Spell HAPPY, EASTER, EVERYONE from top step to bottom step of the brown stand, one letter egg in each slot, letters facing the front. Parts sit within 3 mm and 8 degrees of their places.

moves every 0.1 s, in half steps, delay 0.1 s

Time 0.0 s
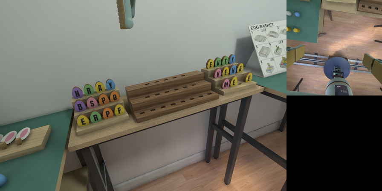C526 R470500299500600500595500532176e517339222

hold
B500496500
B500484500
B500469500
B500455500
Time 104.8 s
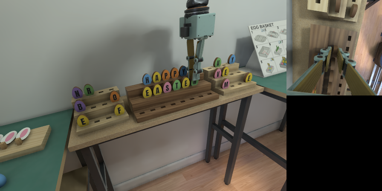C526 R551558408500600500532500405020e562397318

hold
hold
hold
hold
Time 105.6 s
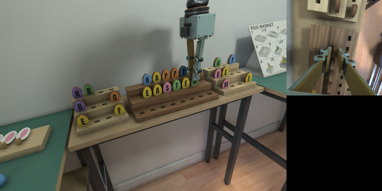C526 R551558408500600500532500405020e562397318

hold
hold
hold
hold
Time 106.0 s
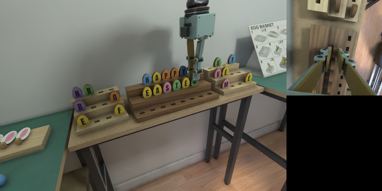C526 R551558408500600500532500405020e562397318

hold
R500488500
R500476500
R504456500
R512444503
R536440514
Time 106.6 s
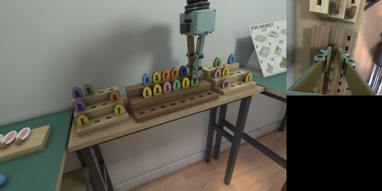C526 R551553408500600501532500405020e563395316

R560446524
R584460531
R597466537
R603472538
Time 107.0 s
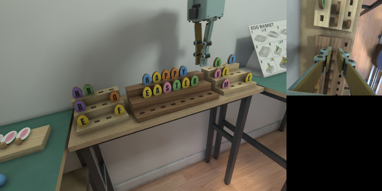C526 R562542412500600500532500405020e570391314

R604482541500502500500
R599492538
R591500535
R574508528
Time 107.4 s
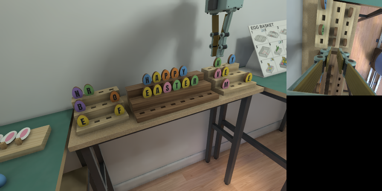C526 R583537420499600500531500405020e582395317

R555516521
R532520512
R513518505
R503510502
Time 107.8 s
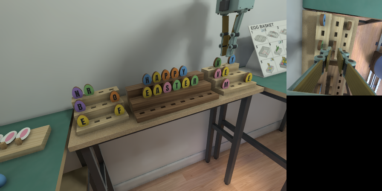C526 R595540425499600500531500405020e589400321

R499504502
hold
hold
R500510500
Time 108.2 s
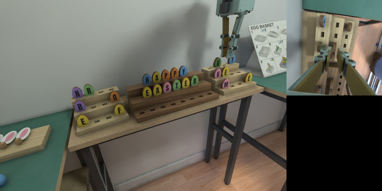C526 R595541425500600500531500405020e589400321

R501520498
R500542500
R500554500
R499560502
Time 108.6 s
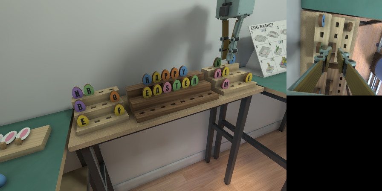C526 R595545425500600500531500405020e589402322

R498552499
R500536500
R500522500
R501510498
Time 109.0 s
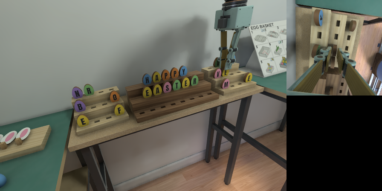C526 R595556425500600500531500405020e589408326

hold
hold
R500500500500500500480
hold
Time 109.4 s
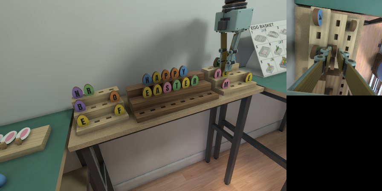C526 R595557425500600500531500405020e589408326

hold
hold
hold
hold
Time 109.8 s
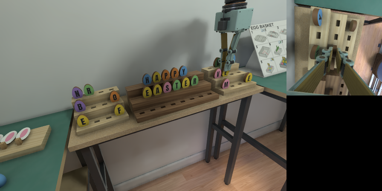C526 R595558425500600500531500405011e589408326

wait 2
R500490500
R500476500
R500450500
R497430501
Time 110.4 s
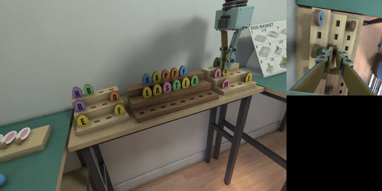C526 R595554425500600500531500405010e589407325

R487422495
R473430486
R448444474
R424458464
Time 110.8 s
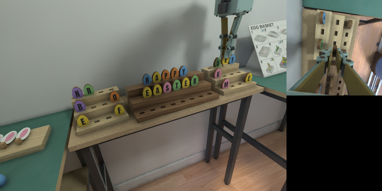C526 R591540423500600501531501405010e587399320

R406474455
R399488451
R398496449
R399502451
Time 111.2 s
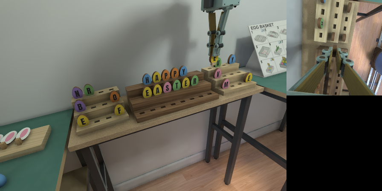C526 R575535415501600501531501405010e577389313

R399508451
R399512451
R399514451
R399518451
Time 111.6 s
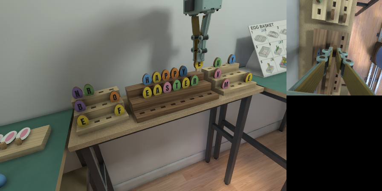C526 R551537403501600501531501405010e565384308

R400522452
R401524451
R400524452
R400528452
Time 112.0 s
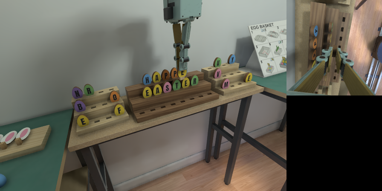C526 R531541393501600501531500405010e553382304

R400530452
R403532452
R405534453
R405538453
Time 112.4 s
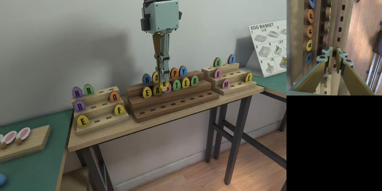C526 R513547385501600501531500405010e541383301

R412542457
R420542462
R437538472
R455534478
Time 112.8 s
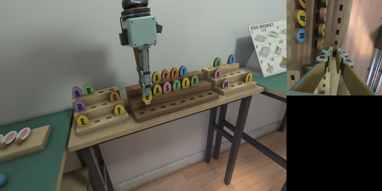C526 R493556375501600500531500405010e528387299

R475528487
R490520494
R497510498
hold
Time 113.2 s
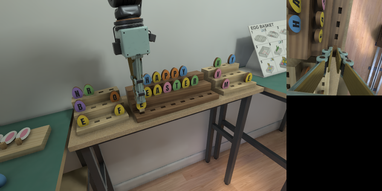C526 R488561372500600500531500405010e524390300

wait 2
R502502501
R503506499
R501510498
R501512498
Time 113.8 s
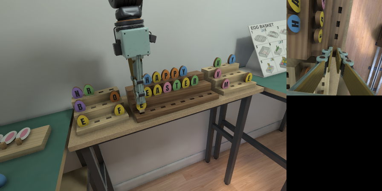C526 R488562372500600500531500405010e524390301

R500512500
R500512500
R500512500
R500512500
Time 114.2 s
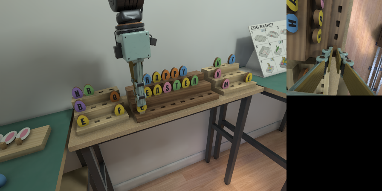C526 R488564372500600500531500405010e523392302

R500510500
R500508500500500500510
hold
hold
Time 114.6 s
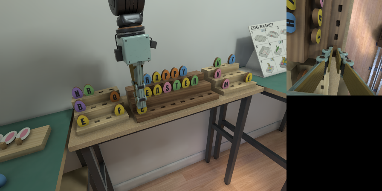C526 R488566372500600500531500405010e523393302

hold
hold
hold
hold
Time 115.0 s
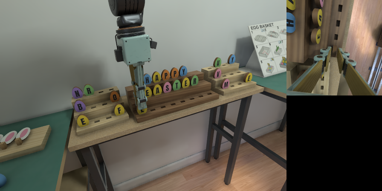C526 R488567372500600500531500405021e523393303

R500490500
R500476500
R503454502
R510442506
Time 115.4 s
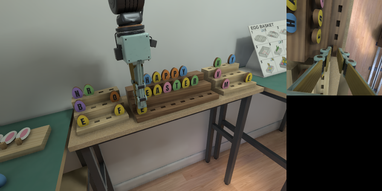C526 R488564372500600500531500405021e523392302

R535440519
R561446530
R582456542
R592460545
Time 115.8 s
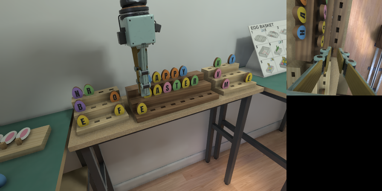C526 R495553376500600501531501405021e529385299

R597466548
R600472550
R599476552
R602478551
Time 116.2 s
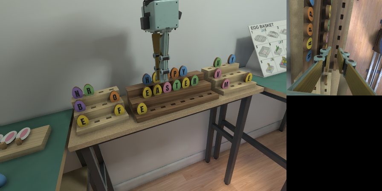C526 R514545385499600500531500405021e543383301

R601480553
R600482550
R599486552
R600488550
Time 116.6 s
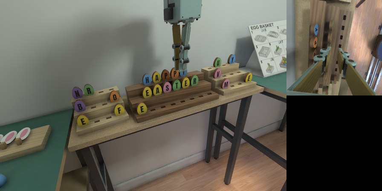C526 R535541396499600500531500405021e555384305

R602490551
R602490551
R604492553
R602496551
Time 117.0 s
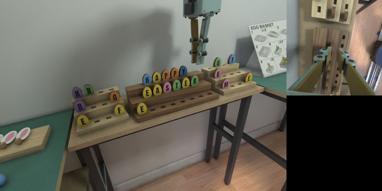C526 R556538407499600499531500405021e567387310

R596502550
R586504544
R572508536
R555514528
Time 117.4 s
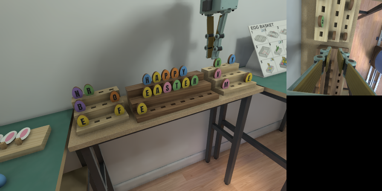C526 R575538417499600499531499405021e578393316

R534514518
R515514509
R505510503
hold
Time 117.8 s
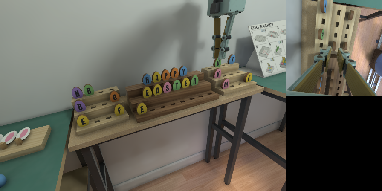C526 R584541421499600499531500405021e583397319

hold
hold
hold
R498508499
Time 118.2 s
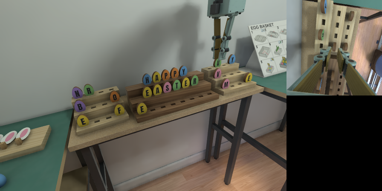C526 R584541421500600500531500405021e582397319

R500520500
R500540500
R500556500
R500560500
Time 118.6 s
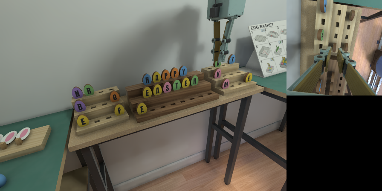C526 R584545421500600500531500405021e582399320

R500554500
R500536500
R500522500
R500510500
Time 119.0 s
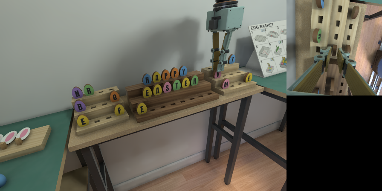C526 R584556421500600500531500405021e582405324

hold
R500500500
R500500500500500500479
hold
hold
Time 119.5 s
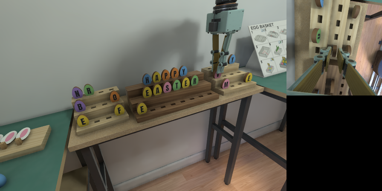C526 R584557421500600500531500405021e582405324

hold
R500502500
hold
hold
hold
